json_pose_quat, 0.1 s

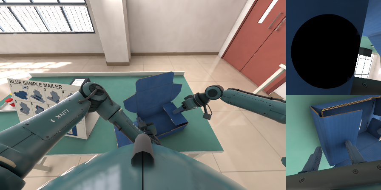R 439 -208 89, 11 51 -85, -46 79 42, 59. L 394 23 69, 87 29 -39, -32 95 -1, 2. Base. Head 0 46. Camera 108 0 566, 70 0 -72, 0 -100 0
{"right": {"position": [0.439, -0.208, 0.089], "rotation": [0.113, -0.214, 0.938, 0.248], "gripper": 0.059}, "left": {"position": [0.394, 0.023, 0.069], "rotation": [0.546, -0.138, 0.822, 0.083], "gripper": 0.002}, "base": [0.000, 0.000, 0.000], "head": [0.000, 0.801]}

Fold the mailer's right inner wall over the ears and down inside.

{"right": {"position": [0.442, -0.195, 0.077], "rotation": [0.181, -0.206, 0.947, 0.169], "gripper": 0.058}, "left": {"position": [0.394, 0.023, 0.061], "rotation": [0.549, -0.136, 0.820, 0.088], "gripper": 0.000}}
